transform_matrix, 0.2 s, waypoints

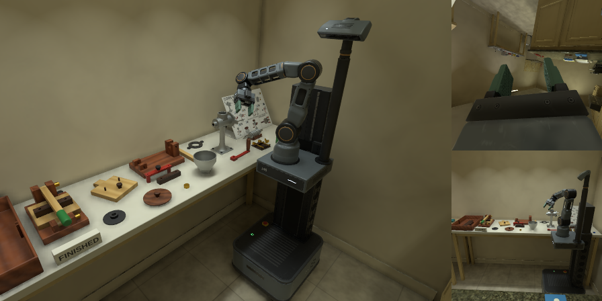R 244 -154 338, 58 53 -62, -80 51 -31, 58. Base. Camera 1231 642 745, -66 -61 -44, -69 73 2
matrix: -0.147 -0.805 0.575 0.244 -0.678 0.505 0.534 -0.154 -0.721 -0.311 -0.619 0.338; gripper: 0.058
base: 0.000 0.000 0.000

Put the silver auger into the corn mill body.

matrix: -0.293 -0.759 0.582 0.205 -0.679 0.594 0.433 -0.165 -0.674 -0.268 -0.689 0.318
